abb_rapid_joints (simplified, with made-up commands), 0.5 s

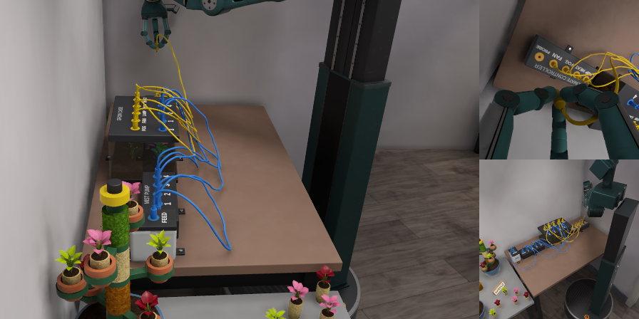R joints 58 62 45 -23 -94 -135, 363 -490 1033, -1 28 -96, 33 91 26, 7, tips 0 -12 150, 9 5 149, -12 7 151. Torso joints 722. Base. Camera 1002 1231 1529, -45 -77 -45, -88 47 8
MoveAbsJ [57.8,62.5,44.6,-22.6,-94.5,-135.0], v10, fine, tool0;
g_MoveTo 7.4;
Set_thumb [0.0,-12.2,149.9];
Set_index [8.8,5.1,149.5];
Set_middle [-11.8,6.8,150.7];
Set_torso [722.1];
Set_base [0.0,0.0,0.0];

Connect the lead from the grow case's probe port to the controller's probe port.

MoveAbsJ [57.8,62.5,44.5,-22.6,-94.5,-134.9], v80, fine, tool0;
g_MoveTo 18.9;
Set_thumb [0.0,12.7,132.3];
Set_index [-15.2,-10.9,130.4];
Set_middle [17.1,-15.2,124.7];
Set_torso [689.2];
Set_base [-0.1,0.0,0.0];
